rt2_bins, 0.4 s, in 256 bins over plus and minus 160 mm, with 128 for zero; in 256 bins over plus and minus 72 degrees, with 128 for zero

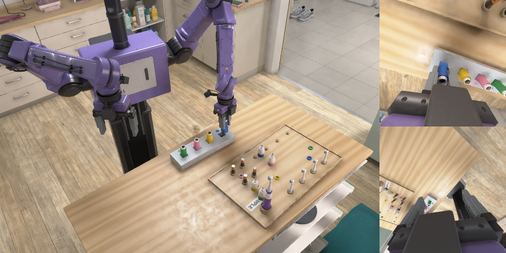R 474 -160 366, 0 0 -100, -57 -82 0, 94. L 356 311 100, 1 0 -100, 30 -95 0, 25. Base. Camera 1244 -270 1004, -69 32 -65, 46 89 -5

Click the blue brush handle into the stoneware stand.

0 128 128 128 128 128 128 0 127 128 121 128 128 128 255 128 128 128
